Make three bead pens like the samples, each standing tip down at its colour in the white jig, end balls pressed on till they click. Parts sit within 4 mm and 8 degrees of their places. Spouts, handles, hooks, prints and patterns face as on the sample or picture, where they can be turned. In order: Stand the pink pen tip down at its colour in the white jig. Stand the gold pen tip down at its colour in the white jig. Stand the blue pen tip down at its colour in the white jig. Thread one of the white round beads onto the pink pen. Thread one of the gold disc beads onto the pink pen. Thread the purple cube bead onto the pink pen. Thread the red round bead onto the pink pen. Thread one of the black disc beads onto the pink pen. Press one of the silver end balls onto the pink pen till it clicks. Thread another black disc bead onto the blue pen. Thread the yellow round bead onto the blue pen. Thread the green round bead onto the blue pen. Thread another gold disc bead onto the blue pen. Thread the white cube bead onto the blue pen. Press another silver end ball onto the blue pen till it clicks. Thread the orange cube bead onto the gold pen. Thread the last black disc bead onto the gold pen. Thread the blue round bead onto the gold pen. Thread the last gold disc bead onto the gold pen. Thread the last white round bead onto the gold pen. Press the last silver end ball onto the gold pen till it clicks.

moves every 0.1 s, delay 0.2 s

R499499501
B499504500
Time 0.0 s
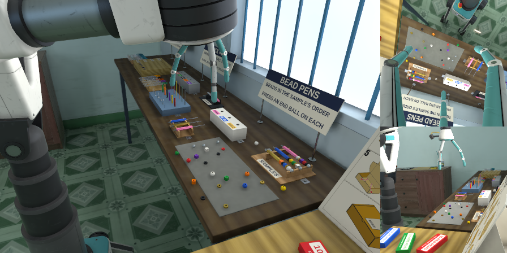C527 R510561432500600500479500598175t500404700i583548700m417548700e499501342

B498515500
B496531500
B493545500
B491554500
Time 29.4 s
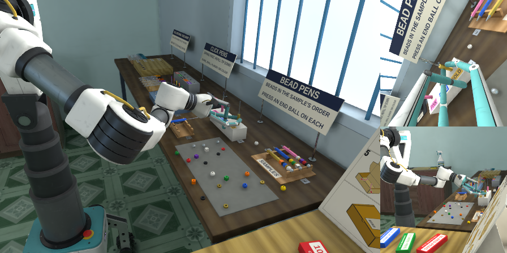C527 R545607476585542532460591485038t500553654i509505699m489505699e464562366

hold
hold
Ri502501499m497501499
Rm498501499
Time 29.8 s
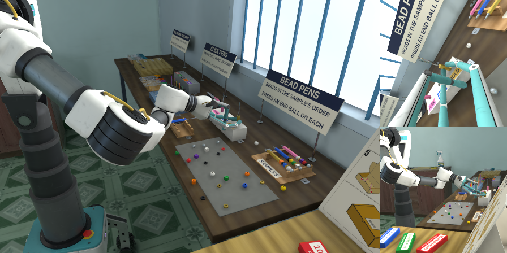C527 R545608476585542532460591485038t500553654i509505699m489505699e464562366

Ri502501499m497502499
Ri503502500m497502501
R499499500i504503501
Rm499501501
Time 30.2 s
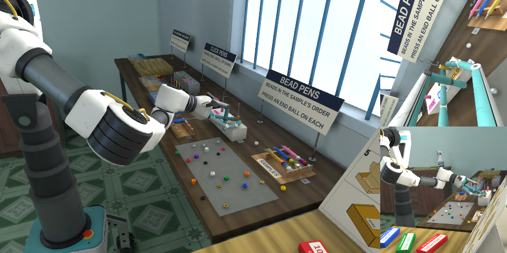C527 R545608476585542532460591485041t500553654i511507698m486507698e464562366

Ri502501501
Ri501500501m500501500
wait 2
R492496498e500496495
R484493495499500500500
R474490494499499504500
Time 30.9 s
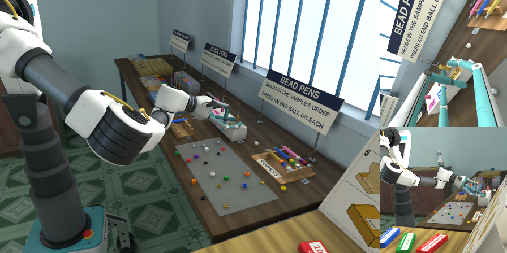C527 R545608476585542532460591485046t500553654i515509699m485509699e464562366

R469489495499497509500
R472490500498496515500
R477492503497495518500
R481494507497495521500
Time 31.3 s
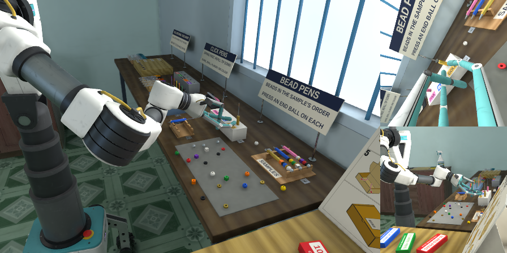C527 R536606474581548533455588483046t500553654i515509699m485509699e464558361

R483496508497494522500
R483496509497494522500
R483497509497494522500
R483497509497495522500
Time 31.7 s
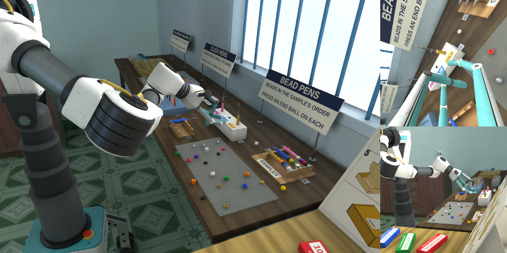C527 R529606476567565536439576478046t500553654i515509699m485509699e467552361

R483497509498495522500
R483497509498494522500
R483498508497494523500
R484498509497494523500
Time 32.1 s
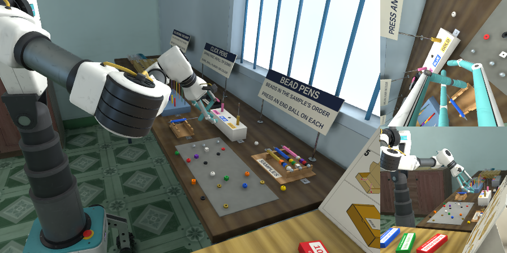C527 R523606479546581538423557472046t500553654i515509699m485509699e472544362

R484498509497494522500
R484499509497495522500
R483498509497495522500
R483499510497494522500
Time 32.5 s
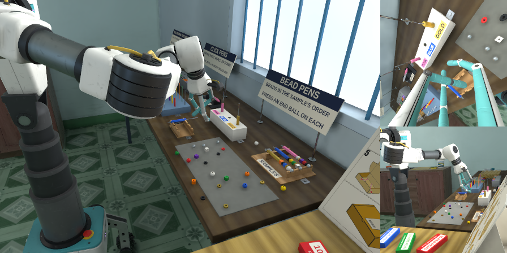C527 R516607482520590538413534465046t500553654i515509699m485509699e476537366

R484499510498494522500
R484500509498494522500e508496525
R484500509497494522500
R484500510497494522500
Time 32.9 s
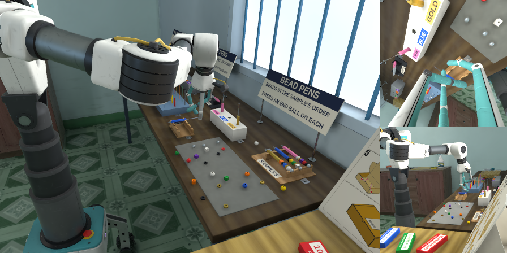C527 R508607485490593535410506457046t500553654i515509699m485509699e480534376

R484500510497495522500
R483501510498495522500
R484503510498495520500
R485509511498495516500
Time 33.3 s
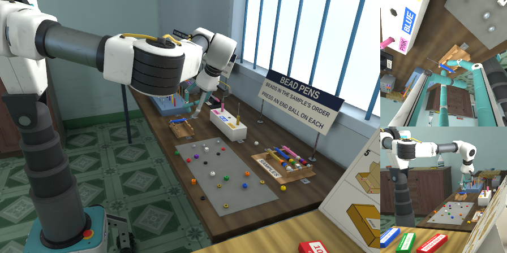C527 R501607488463588531414481452046t500553654i515509699m485509699e482535387

R487513513498497512500
R490514511499498507500
R494513509
R496509506
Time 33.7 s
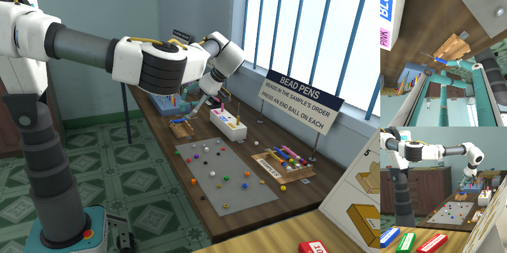C527 R496609491447580528422466448046t500553654i515509699m485509699e482538396

R498506504
R498503502
hold
hold
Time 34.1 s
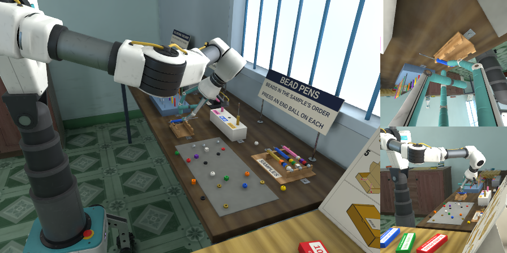C527 R494613494444578527423463448046t500553654i515509699m485509699e482541400

hold
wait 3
R499502502e501498504
R498505504
R497509506
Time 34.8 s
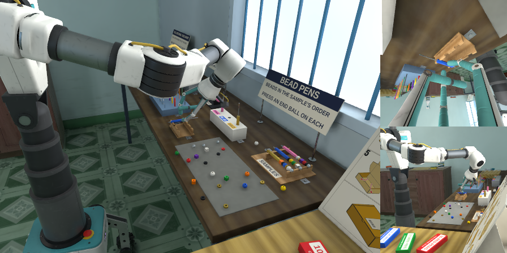C527 R494614494444578527423464448046t500553654i515509699m485509699e482541400

R497511508
R497511507
R497509506
R497505504
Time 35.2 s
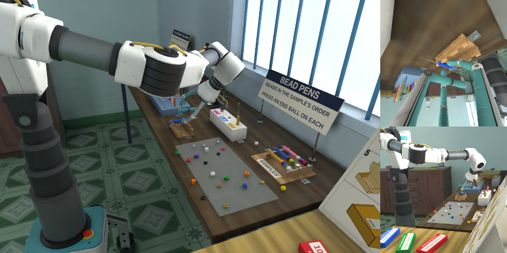C527 R494617495444578527423464447046t500553654i515509699m485509699e481541402

hold
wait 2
Ri495497499m505497499
hold
Ri495497499m505497499
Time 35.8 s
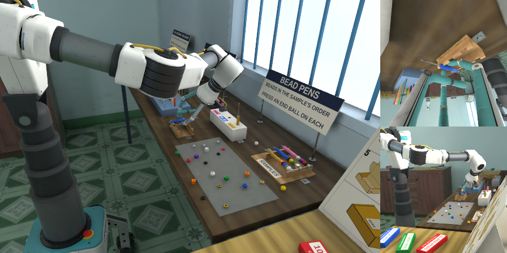C527 R493619497444578527423464448046t500553654i515509699m485509699e481543403

Ri495497499m505497499
Rm505497498
Ri495497498m506498498
Ri495498498
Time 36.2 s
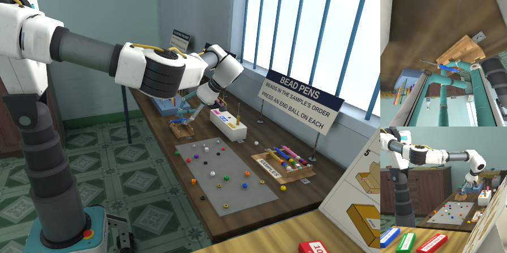C527 R493619497444578527423464448038t500553654i510505699m490505699e481543403

Ri495499498
hold
hold
R499492500
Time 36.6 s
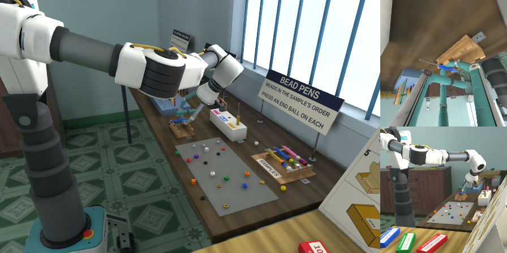C527 R493619497444578527423464448037t500553654i510504698m490504698e481543403

R500483499500500499500
R504475497500502495500
R507472496501503490500
R510476496502504484500e504481470
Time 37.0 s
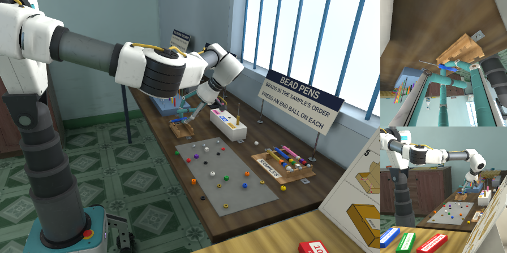C527 R493617496444579527423464448037t500553654i510504698m490504698e481542402

R512482496502505481500e502482467
R512487496502506479500e501484468
R512489497503506479500
R512489497503505479500
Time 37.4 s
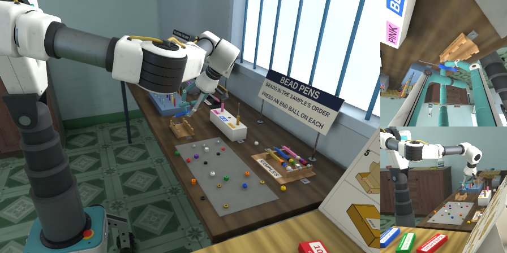C527 R499609495462587531415480452037t500553654i510504698m490504698e483534390

R512489497503505479500
R512490497503506478500
R512491498503506478500
R512491498503506478500
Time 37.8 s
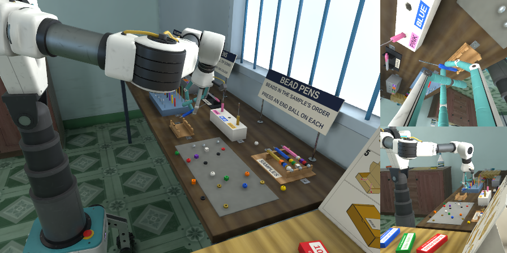C527 R505606494484592535410501456037t500553654i510504698m490504698e482532383

R513491498503506479500
R512491498502505479500
R513491498502505478500
R512492498502506478500
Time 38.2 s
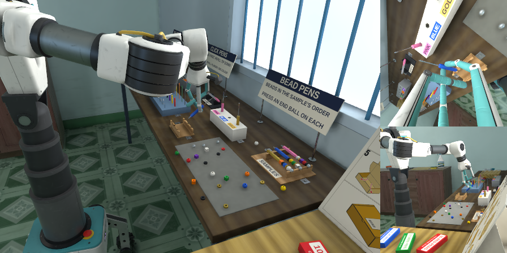C527 R511604493512592538411526463037t500553654i510504698m490504698e480532377

R512492498503506478500
R513492498503506478500
R513493498503506478500
R514493498503505478500
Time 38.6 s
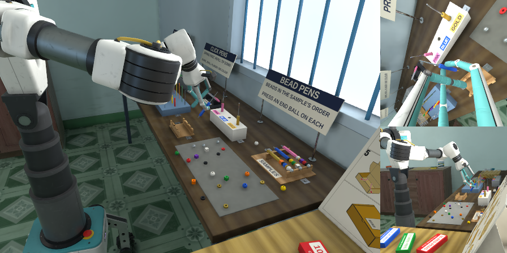C527 R518600491540583538420552471037t500553654i510504698m490504698e478537373

R513493498503505478500e494518499
R514492498503506478500e495517501
R514494499503506478500
R514494499503506478500
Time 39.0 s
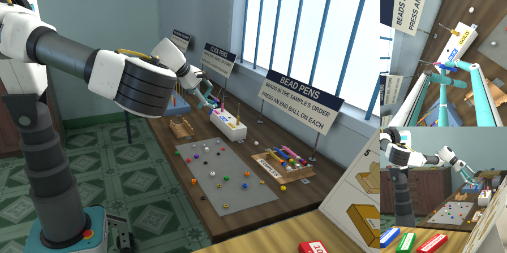C527 R524597490560571537432570477037t500553654i510504698m490504698e477541373

R514495500502505479500
R516498502502504483500
R518502504501503488500
R517504505501502493500
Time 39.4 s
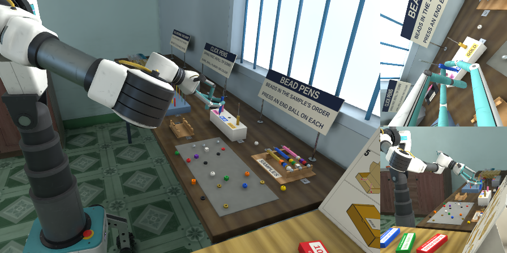C527 R532594489580550534453587483037t500553654i510504698m490504698e475549376

R513505505
R509503504
R506502503500500499500
hold
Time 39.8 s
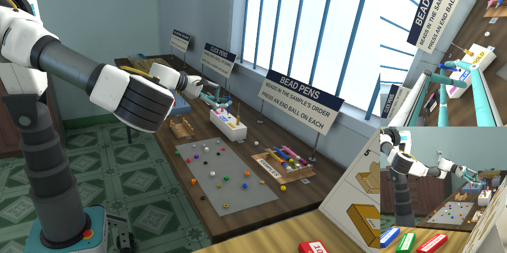C527 R537595491585543532460590485037t500553654i510504698m490504698e475551378

hold
hold
R499499501
hold
